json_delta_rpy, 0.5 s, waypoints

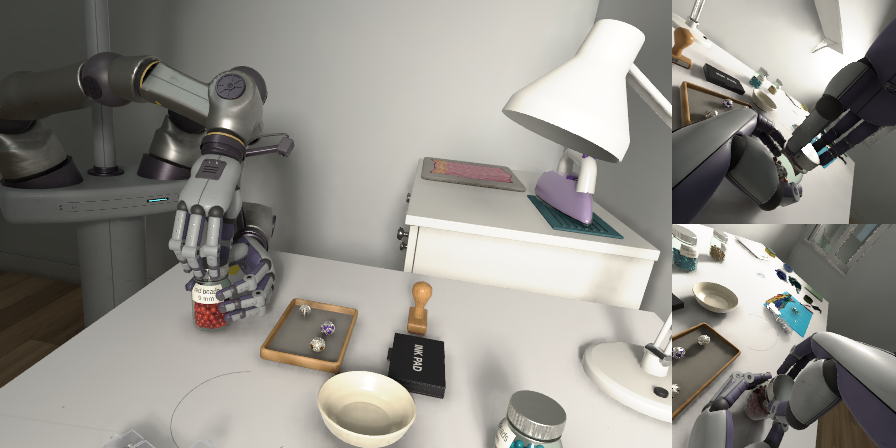R 723 -35 101, 0 0 -100, 69 -72 0, 39, tips 17 25 137, 25 79 138, 6 83 137, -14 76 133. L 723 -42 55, 30 -93 -20, -95 -31 1, 47, tips 16 -18 137, 25 -80 138, 6 -83 138, -15 -86 134. Camera 1306 -309 374, -73 61 -31, 62 78 9

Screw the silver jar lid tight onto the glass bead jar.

{"right": {"position": {"x": 0.0, "y": -1.8, "z": -0.3}, "rotation": {"roll": -0.3, "pitch": 0.0, "yaw": 3.5}, "grip": 0.40, "thumb": {"thumb_x": -0.4, "thumb_y": -2.2, "thumb_z": 0.2}, "index": {"index_x": 0.1, "index_y": 2.1, "index_z": 0.2}, "middle": {"middle_x": 0.0, "middle_y": 2.5, "middle_z": 0.0}, "ring": {"ring_x": 0.0, "ring_y": 2.0, "ring_z": 0.0}}, "left": {"position": {"x": 0.2, "y": 2.1, "z": -1.7}, "rotation": {"roll": -0.1, "pitch": 0.6, "yaw": 0.2}, "grip": 0.31, "thumb": {"thumb_x": 3.4, "thumb_y": -37.0, "thumb_z": -10.0}, "index": {"index_x": -0.9, "index_y": 20.1, "index_z": -5.1}, "middle": {"middle_x": 0.0, "middle_y": 13.8, "middle_z": -4.1}, "ring": {"ring_x": 1.0, "ring_y": 6.4, "ring_z": -1.0}}}
